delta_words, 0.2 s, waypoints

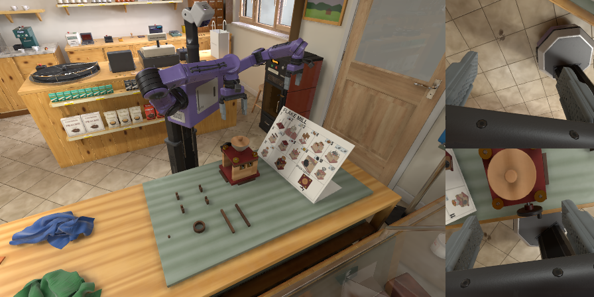R 49 486 924, 9 98 -18, -91 0 -42, 94. L 404 493 1297, 0 100 0, -77 0 -64, 94. Base. Camera 816, 0 59 81, 100 1 0

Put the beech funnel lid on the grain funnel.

done
